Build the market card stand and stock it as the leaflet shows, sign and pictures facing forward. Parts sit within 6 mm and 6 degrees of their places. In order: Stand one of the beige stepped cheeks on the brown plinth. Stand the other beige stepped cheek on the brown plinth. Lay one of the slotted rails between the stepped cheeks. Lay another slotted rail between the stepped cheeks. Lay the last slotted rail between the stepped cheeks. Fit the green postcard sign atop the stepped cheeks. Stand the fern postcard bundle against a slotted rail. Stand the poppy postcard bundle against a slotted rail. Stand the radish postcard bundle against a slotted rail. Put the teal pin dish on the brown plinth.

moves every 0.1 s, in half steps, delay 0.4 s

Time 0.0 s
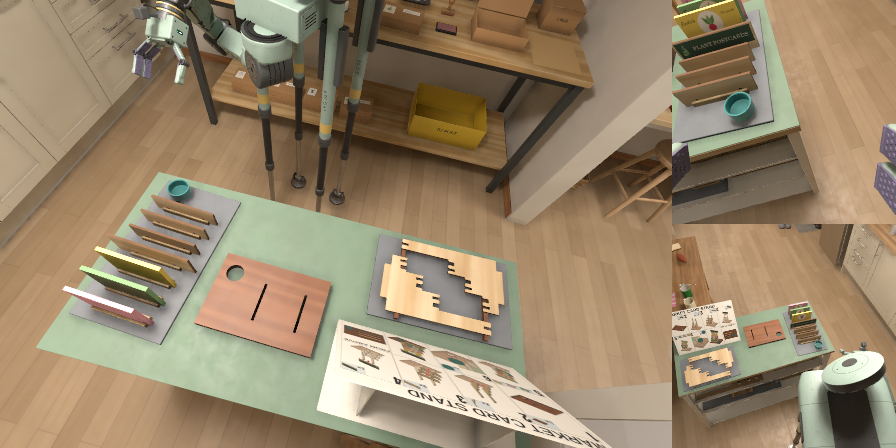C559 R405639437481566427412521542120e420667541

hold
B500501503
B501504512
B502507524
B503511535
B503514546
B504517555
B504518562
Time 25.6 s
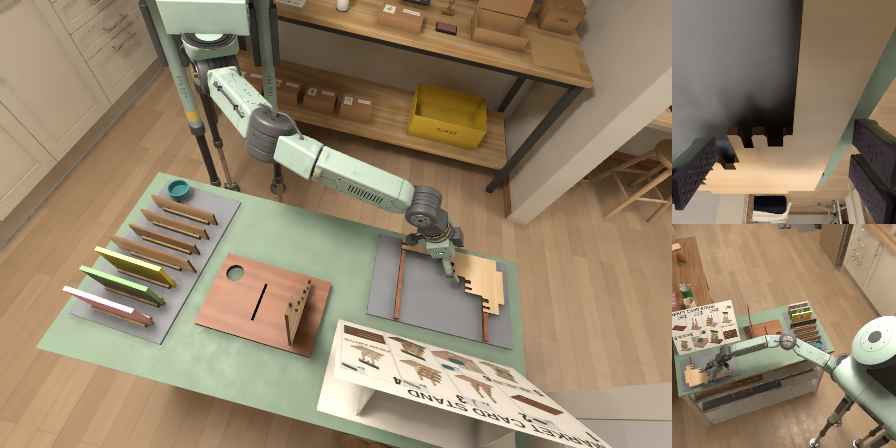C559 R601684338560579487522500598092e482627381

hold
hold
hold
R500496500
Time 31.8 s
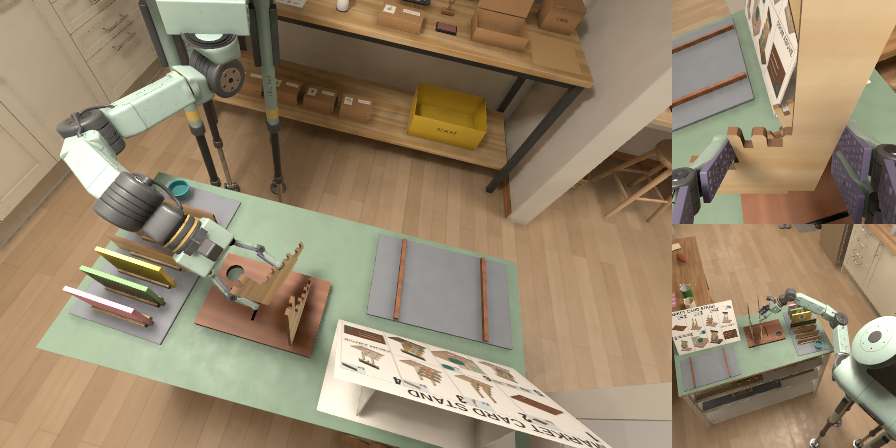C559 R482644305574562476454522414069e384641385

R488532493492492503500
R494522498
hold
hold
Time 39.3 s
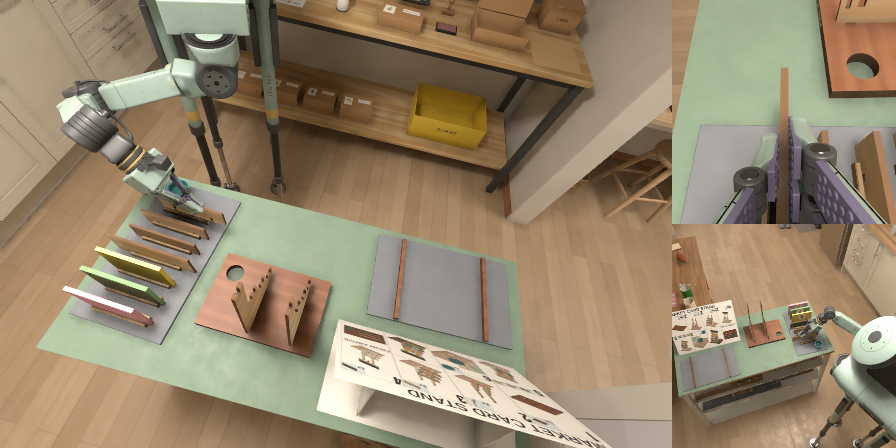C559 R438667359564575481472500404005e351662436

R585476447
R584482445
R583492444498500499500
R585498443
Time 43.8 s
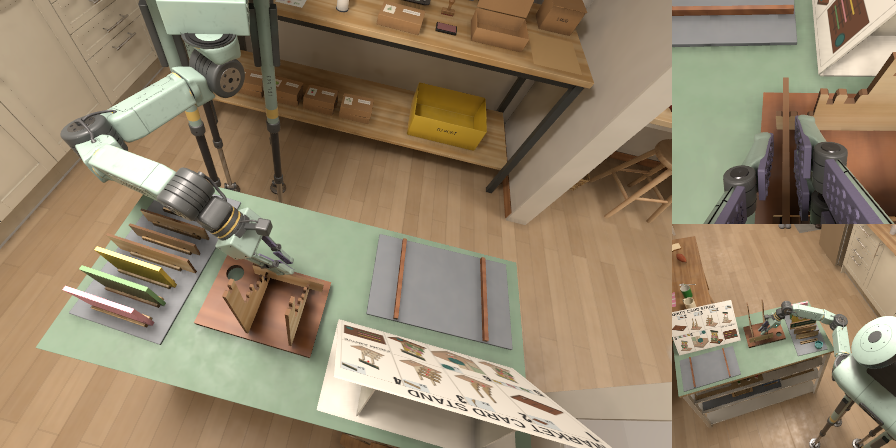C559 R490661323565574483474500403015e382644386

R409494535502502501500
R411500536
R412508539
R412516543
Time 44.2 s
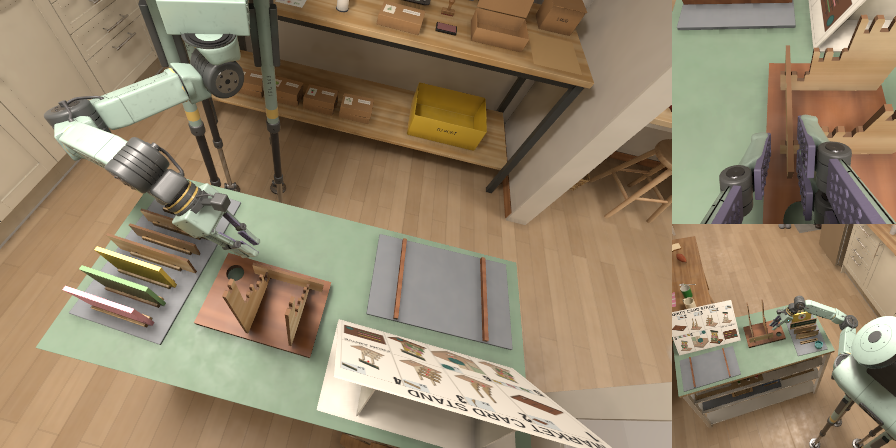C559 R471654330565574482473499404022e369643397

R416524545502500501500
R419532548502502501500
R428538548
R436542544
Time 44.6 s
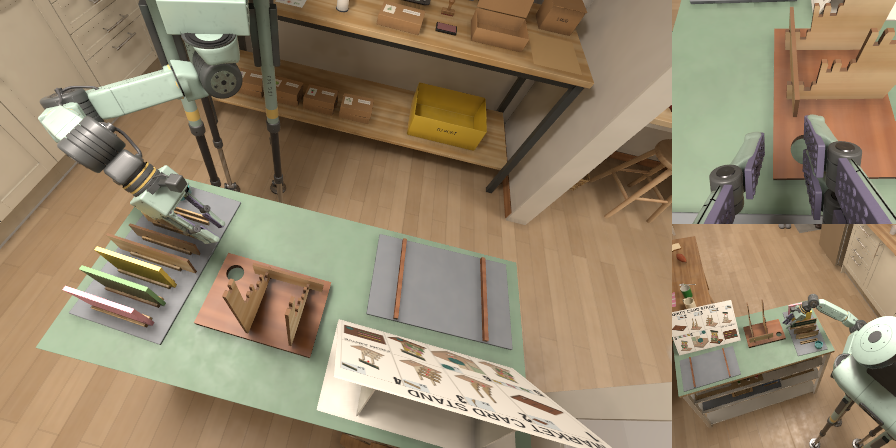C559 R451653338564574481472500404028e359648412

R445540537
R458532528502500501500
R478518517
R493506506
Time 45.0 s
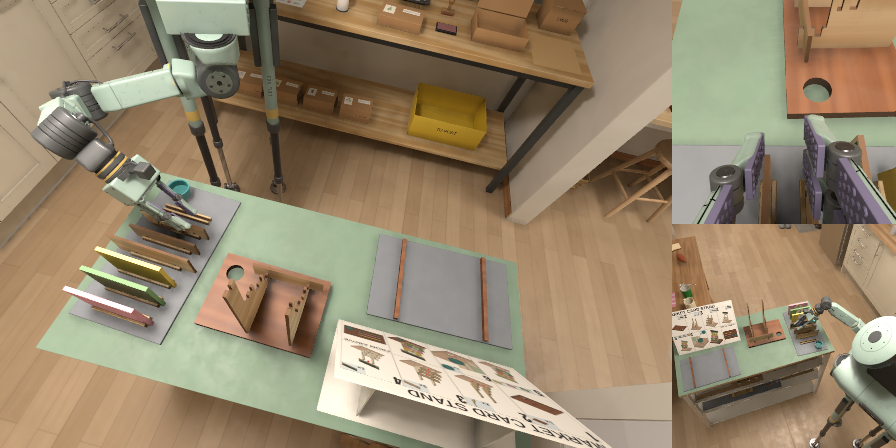C559 R433660349564574480471500404028e352656429

R500502500500500500500
hold
R500502500
R500518500
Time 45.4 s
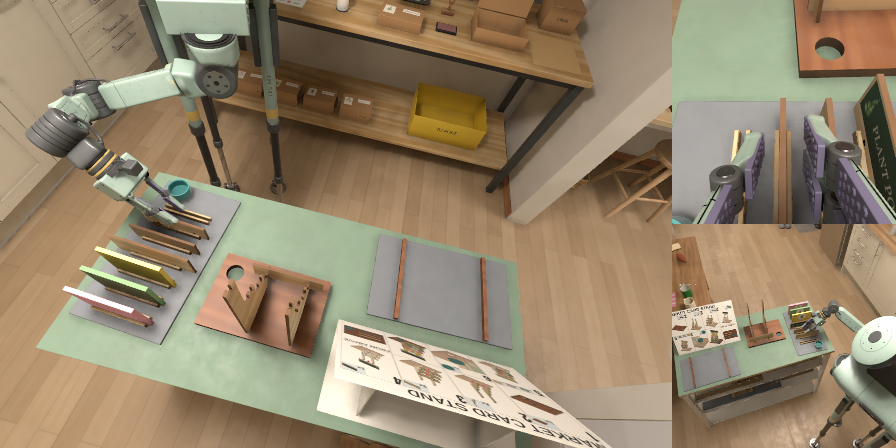C559 R424666355564574480471500404028e350663439

R501534498
R501540498
R500540500
R499530502
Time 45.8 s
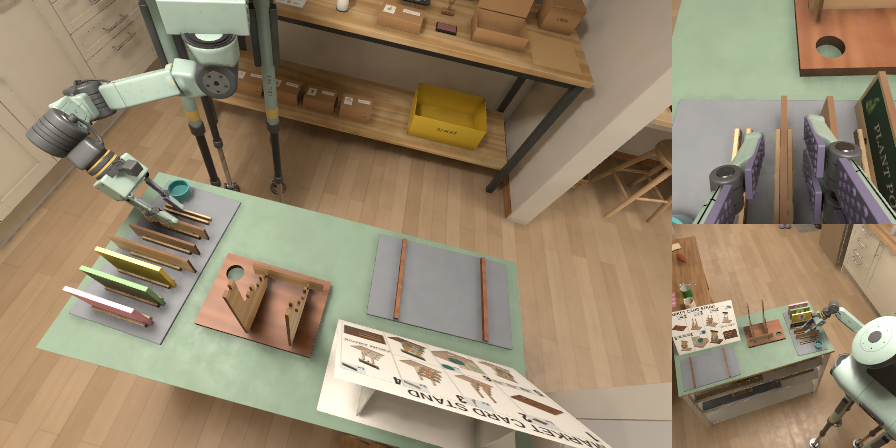C559 R424667355564574480471500404028e350663440

R500522500
hold
R500504500
R500500500500500500472
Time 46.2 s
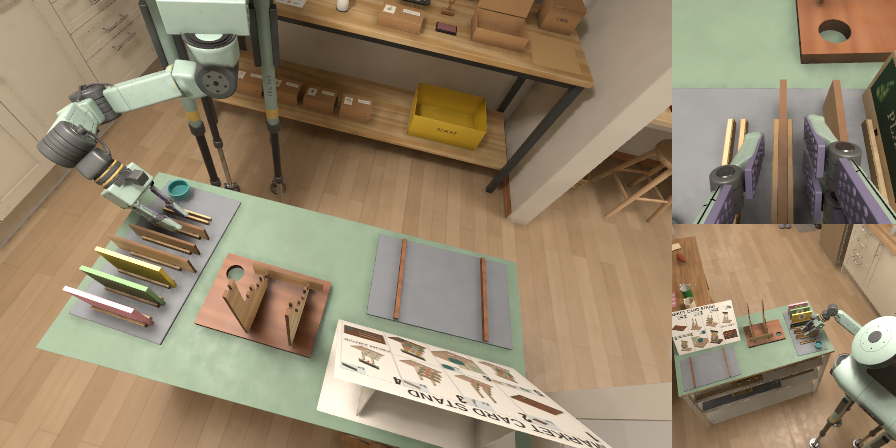C559 R424675355564574481471500404028e351668441

hold
hold
hold
hold
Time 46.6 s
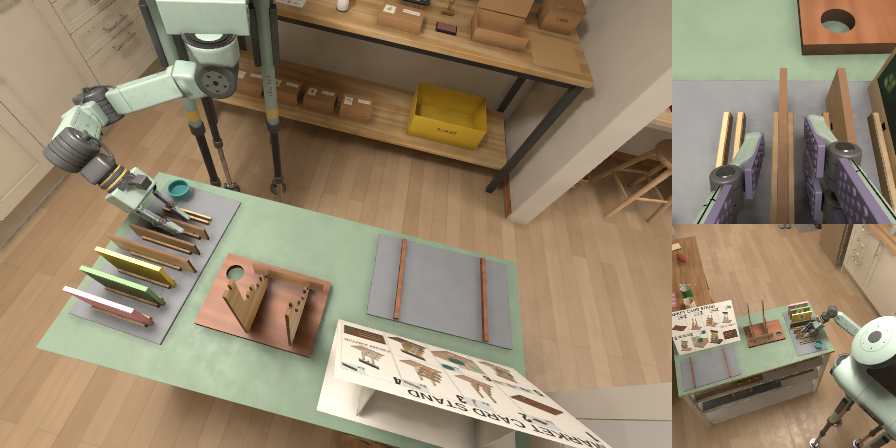C559 R424678355564574480471500404028e352670442

hold
hold
hold
R500496500
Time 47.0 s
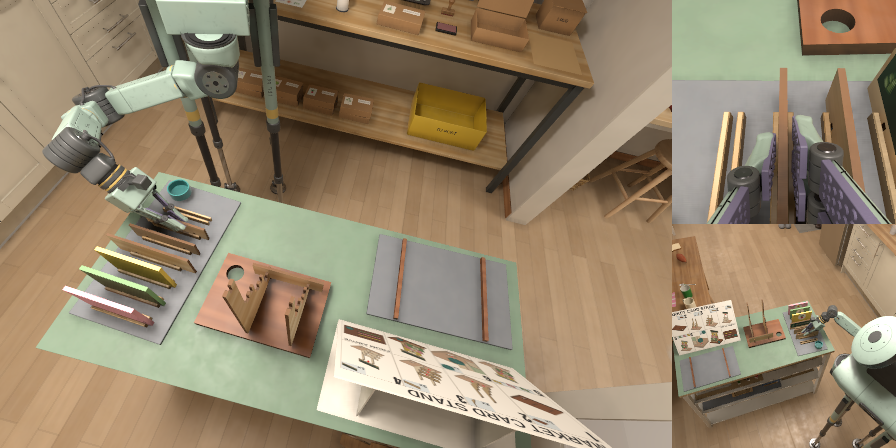C559 R424678355564574480471500404007e352670442

R503478499
R508460497
R529454482
R553458466
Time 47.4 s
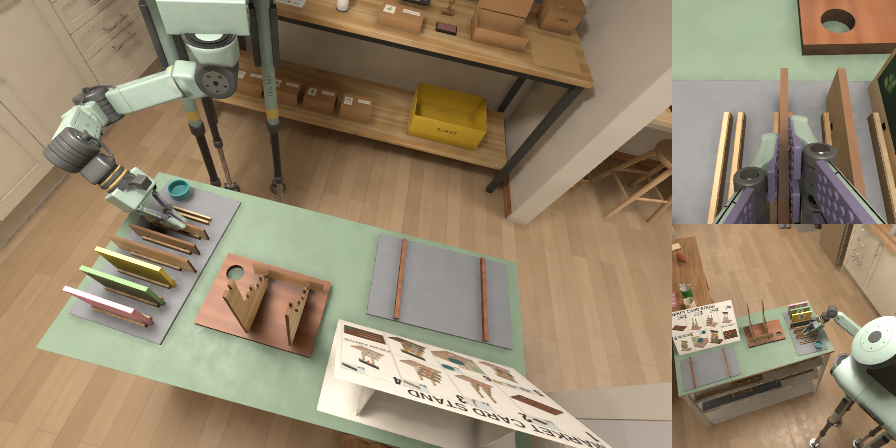C559 R424678355564574480471500404005e352670442

R573458457500498500500
R579456453
R581456452498498499500
R581458452
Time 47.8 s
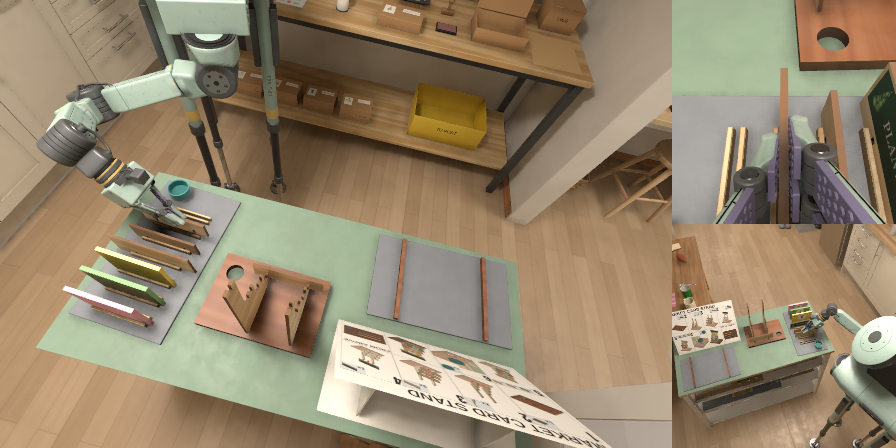C559 R427671353564574481471500404005e351665438

R581460452
R584460451
R583464448498498499500
R584468446
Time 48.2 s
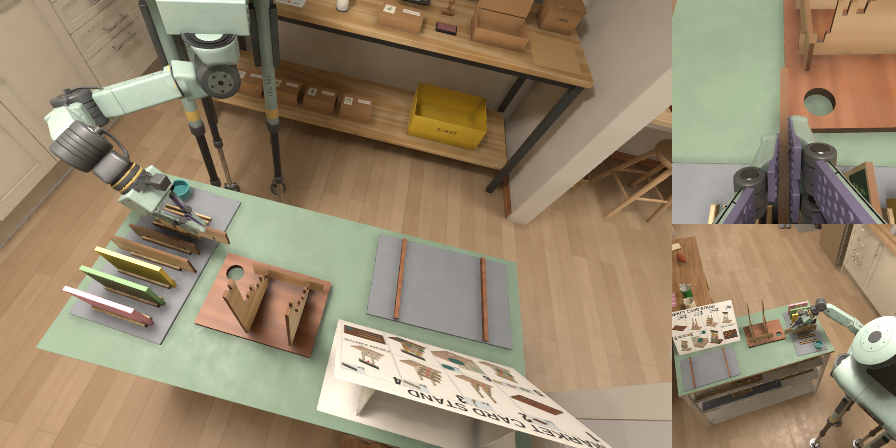C559 R444661343564575482473501404005e356655419

R586472445
R586476445
R584482445
R582488446
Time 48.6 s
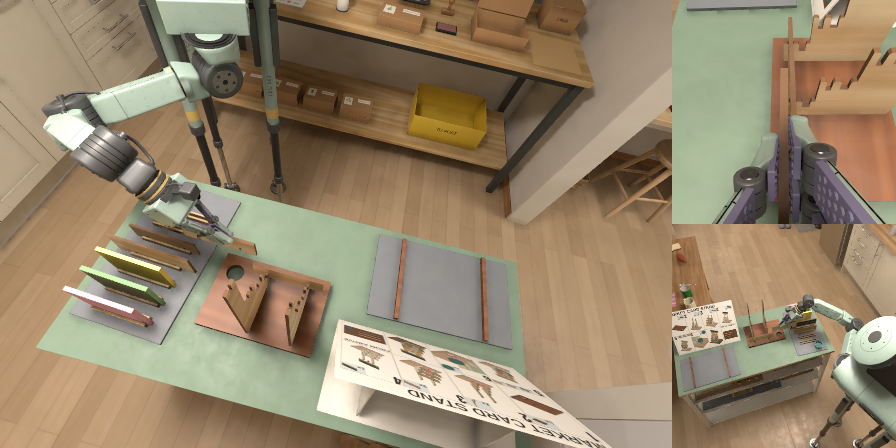C559 R462653332564575483474500404005e366645402

R575500451
R564516457
R538528473
R514534487500500500500
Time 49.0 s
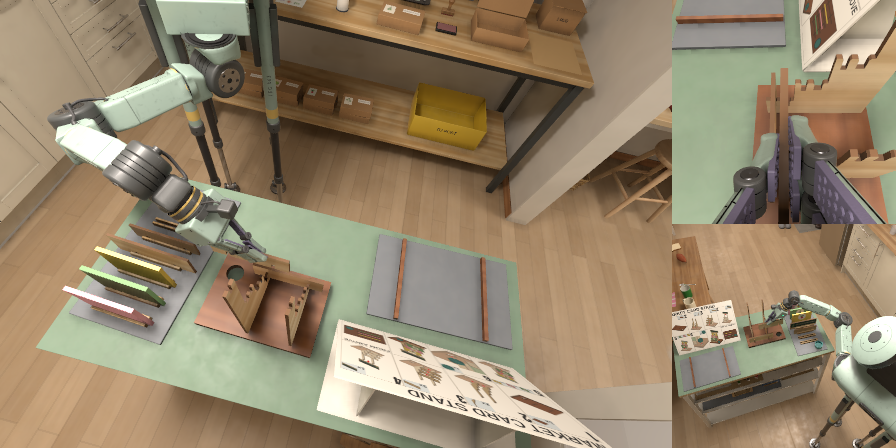C559 R481647320564575483474500403005e381638387

R502526494
hold
hold
hold
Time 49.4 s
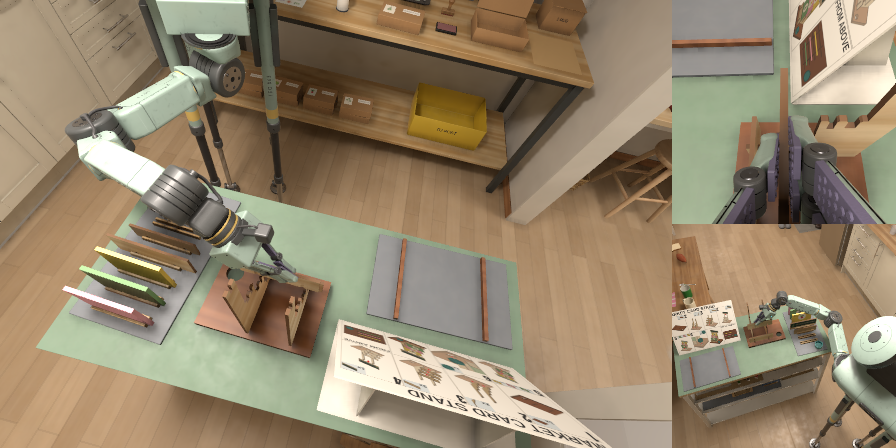C559 R495649311565574483474500403005e393636379

hold
R499510502
R499518502
R500522500
R500524500
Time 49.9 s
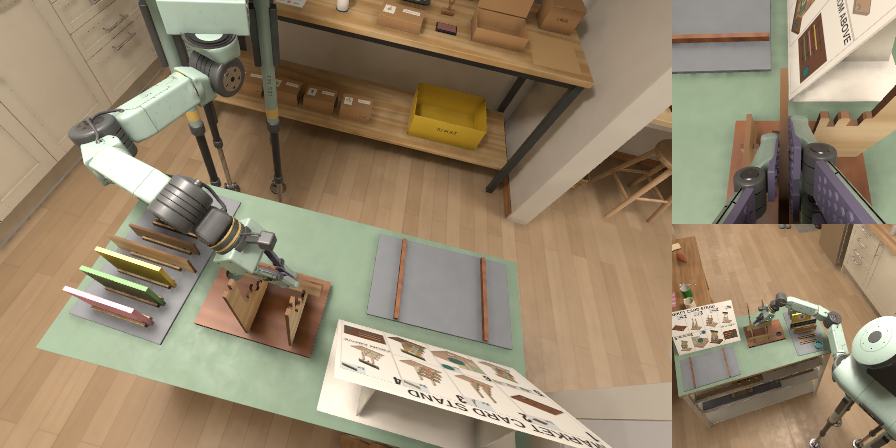C559 R495653311565574483474500403005e393638379

R500522500
R498518499
R498518499
R500520500
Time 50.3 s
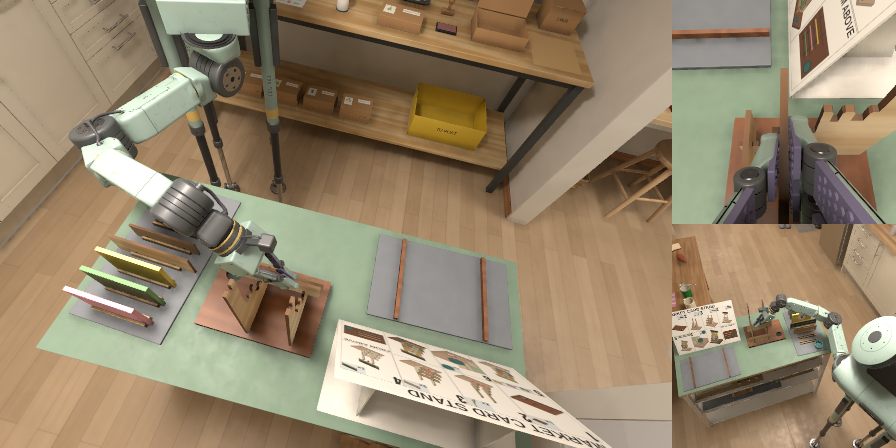C559 R495656311565574483474500403005e392640379

R500518500
R500514500
hold
hold
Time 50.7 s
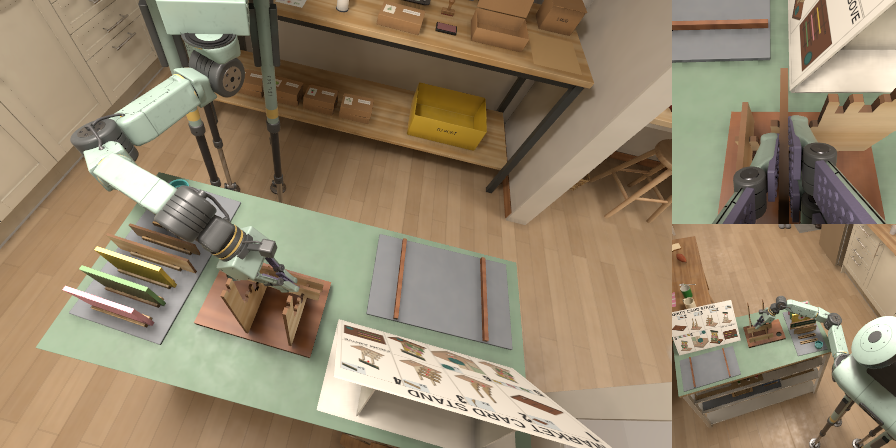C559 R495660311565574483474500403005e392642379

hold
hold
R500502500500500500510
R500502500500500500509
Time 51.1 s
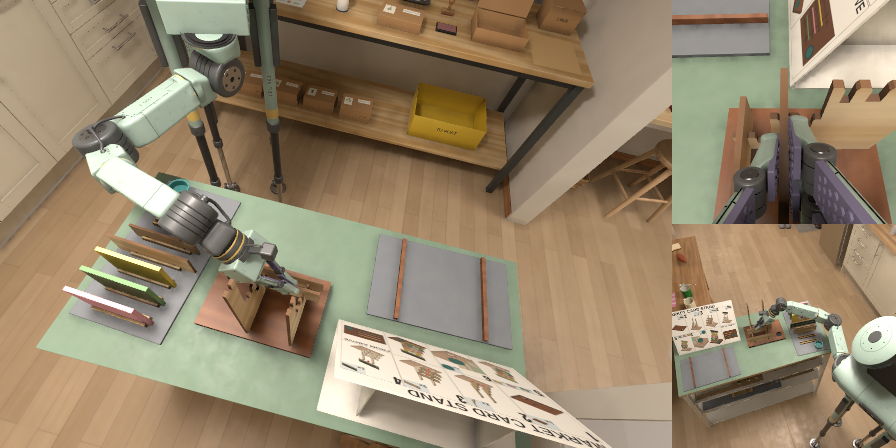C559 R495663311565574483474500403005e391644380

hold
hold
R500496500
R496482500
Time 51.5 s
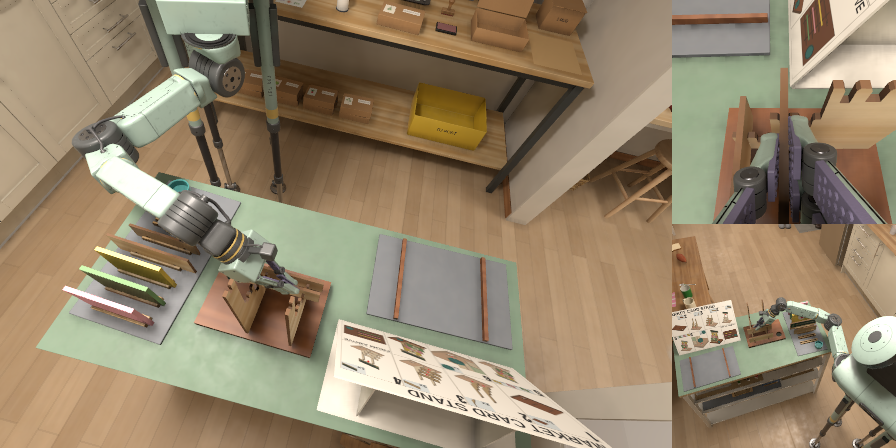C559 R495663311565574483474500403006e391644380

R490464502
R480446507499500502500
R469438511500500504500
R448442519503500508500
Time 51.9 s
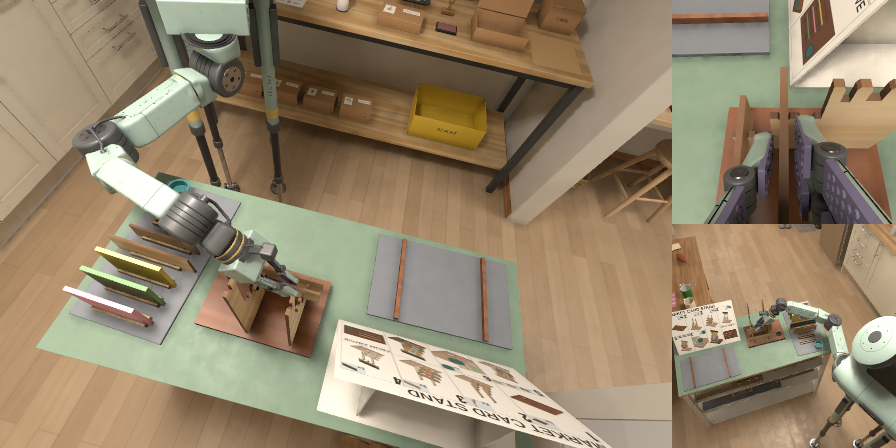C559 R495663311565574483474500403015e391644380

R429452529504500510500
R416470534505500515500
R411490536506500518513
R407506539507500520500
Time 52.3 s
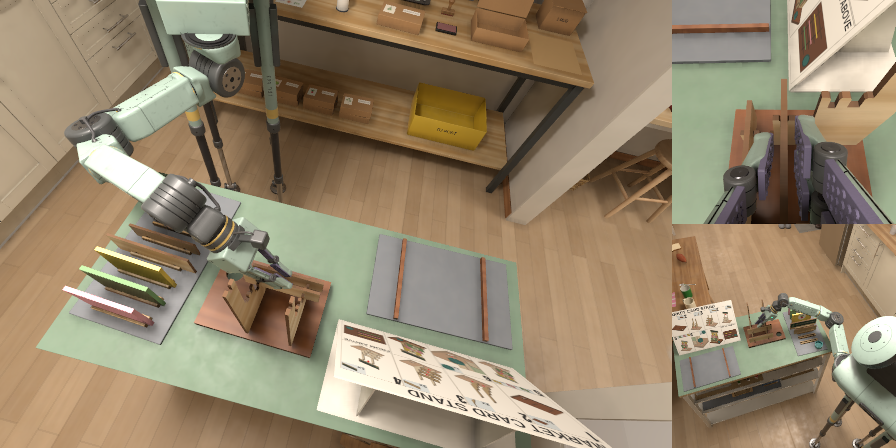C559 R491653312564575482474499403015e390638381

R409516540507502520500
R411522540507502520500
R411528540507500520500
R414532539507500518500
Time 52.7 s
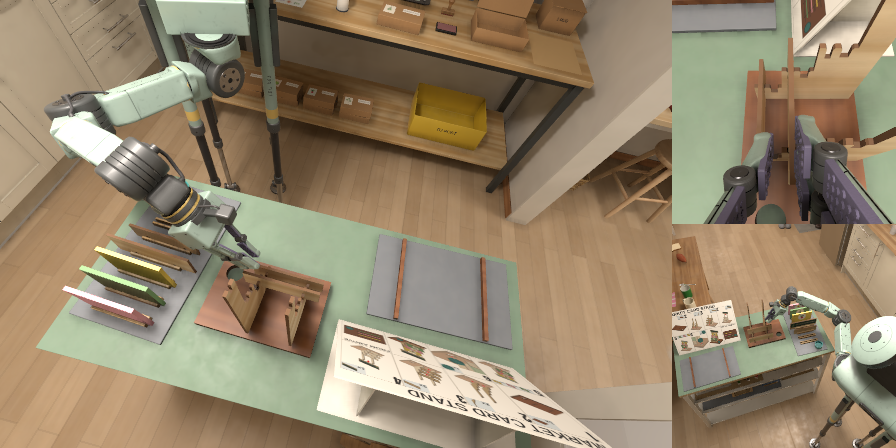C559 R473645319555582485473500404016e381631388

R414536539506500518500
R416540540506500518500
R417544541506500518500
R421544538506502518500
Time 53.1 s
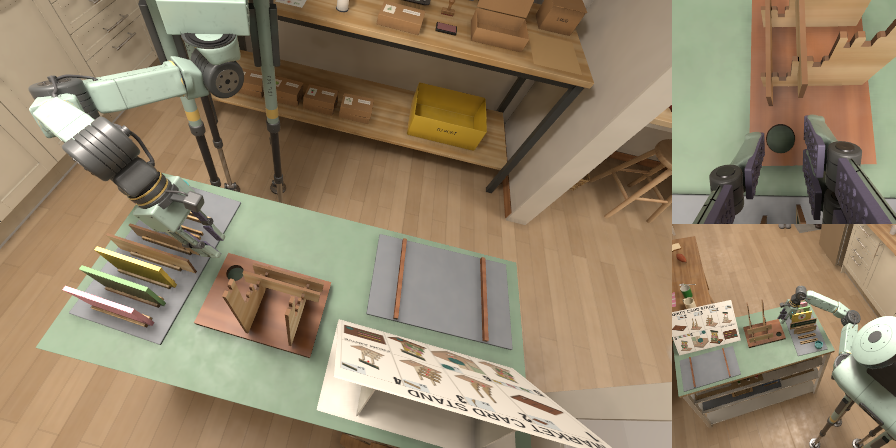C559 R453650328543590487472500404028e371629398

R424542535506502518500
R440534529505500513500
R453528524504500510500
R473516512
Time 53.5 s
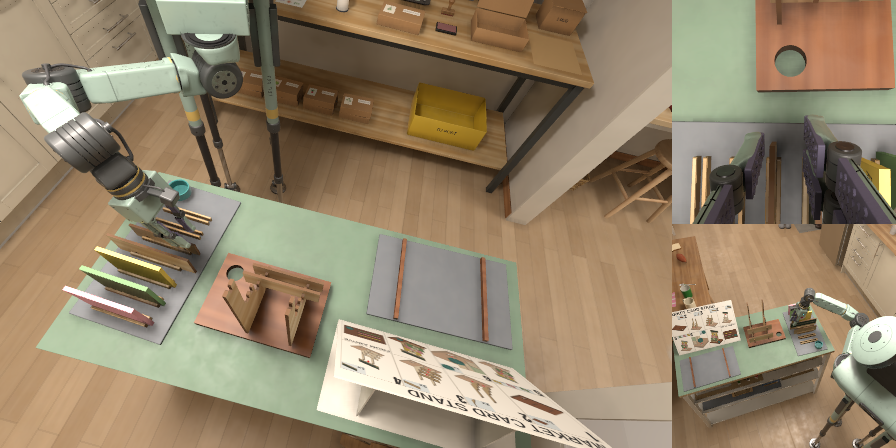C559 R435658337531595491472500404028e362630409

R491506505501500503500
hold
hold
R501518498
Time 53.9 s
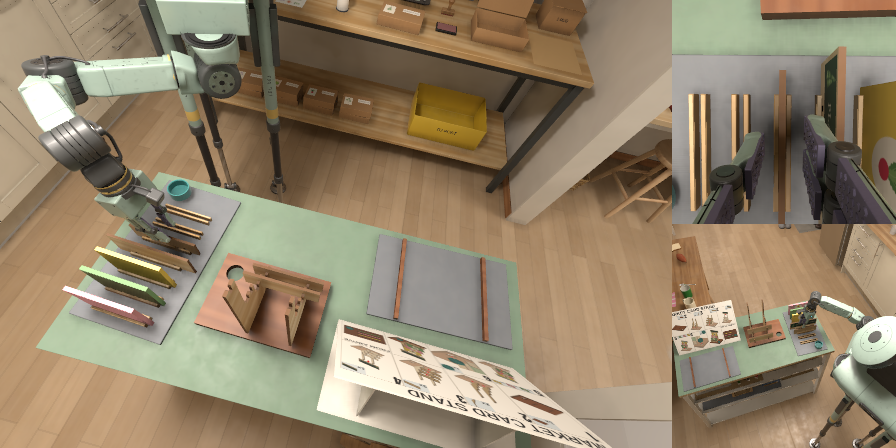C559 R421666344521598494471500404028e357632417

R501536498
R501542498
R500536500
R499530502
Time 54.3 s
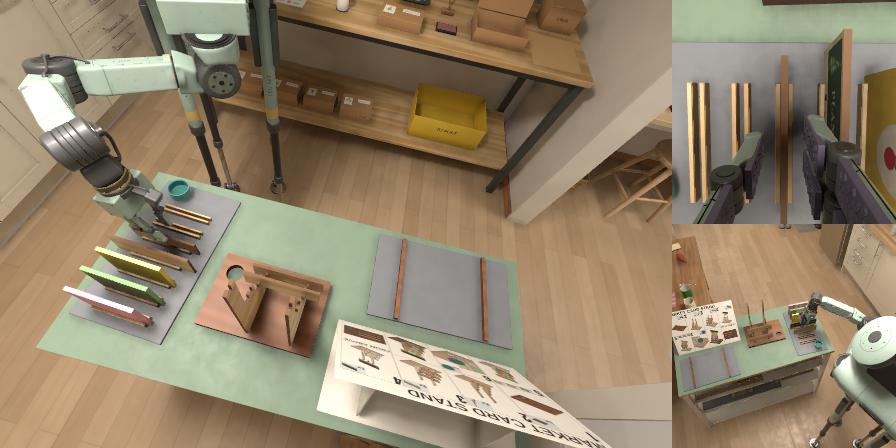C559 R420667344520598494471500404028e356632418

R500522500
R500512500
hold
hold
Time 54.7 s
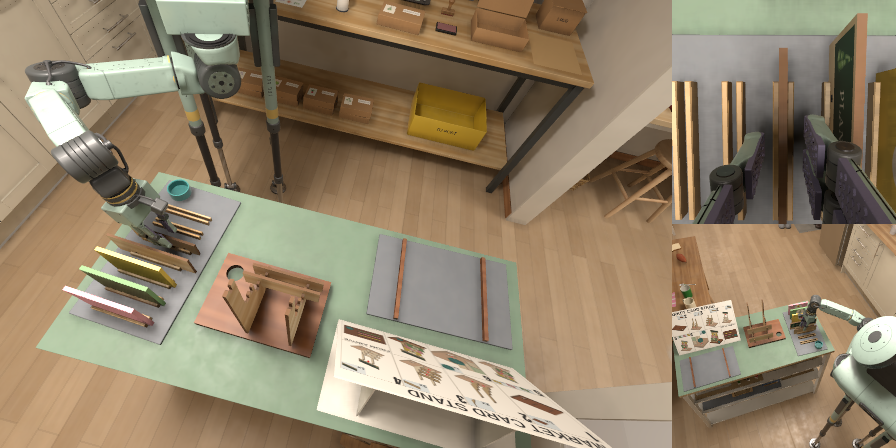C559 R420675344520598494471500404028e356636418

R500500500500500500472
hold
hold
hold
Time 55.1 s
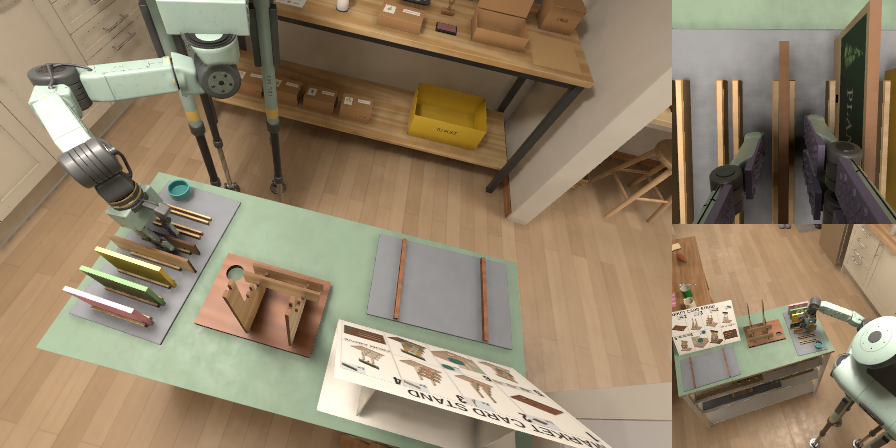C559 R420678344520598494471500404028e355638419

hold
hold
hold
hold
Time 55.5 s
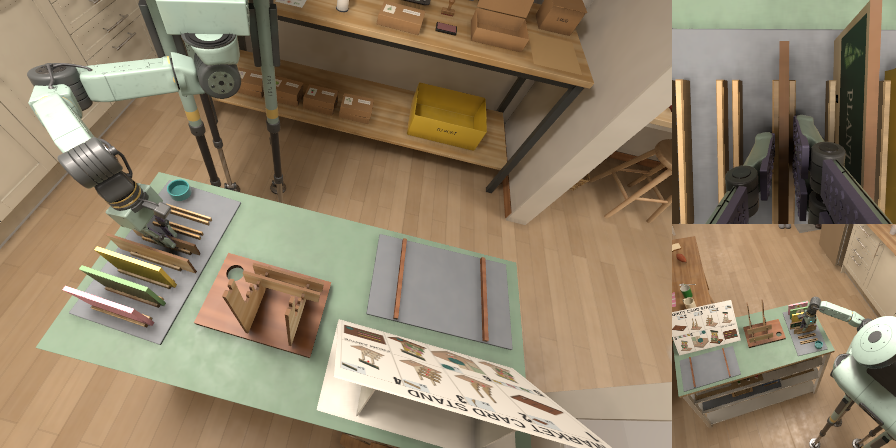C559 R420678344520598494471500404008e355638419

R500488500e501500498
R500468500e505488493
R513452495e511474483
R535444489e520466469
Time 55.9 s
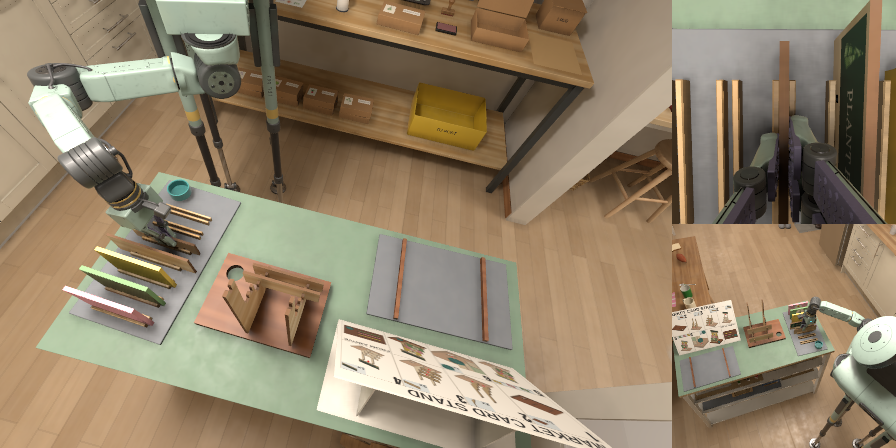C559 R420678344520598494471500404005e355638419

R556446485
R572448478
R580452475
R585454473
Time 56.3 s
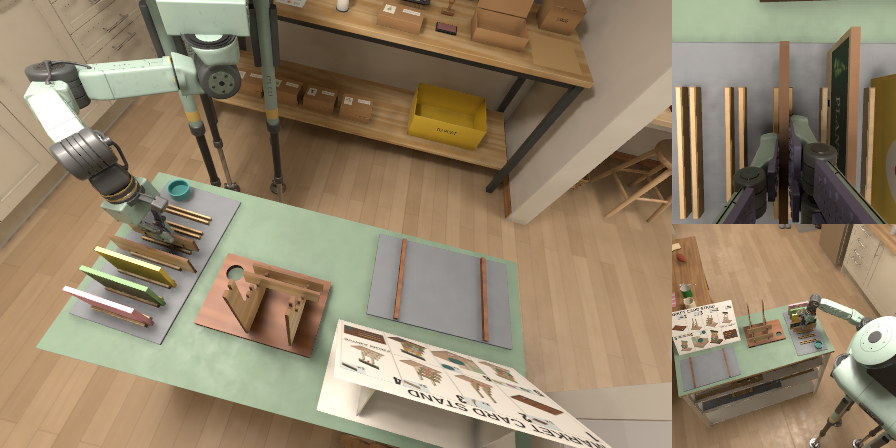C559 R422670343520598494471500404005e356635417

R585458473
R585460473500498500500
R585460469
R580460465
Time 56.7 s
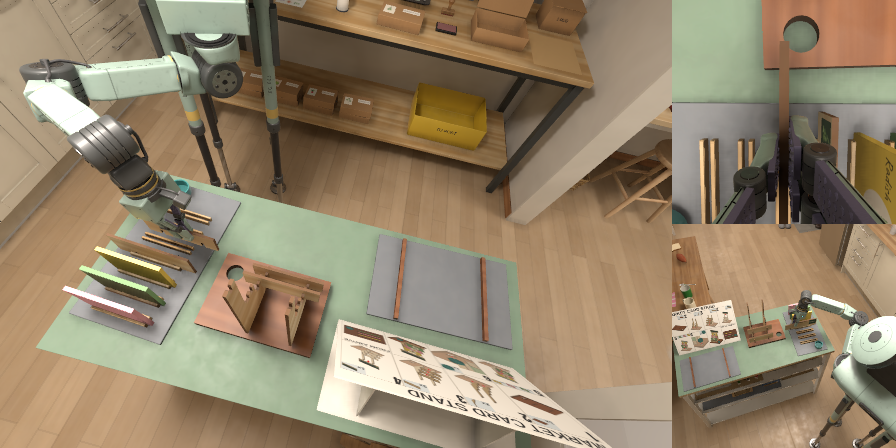C559 R439659338520598494471500404005e365626406

R578460459
R579462453
R575466447498498499500
R571466441
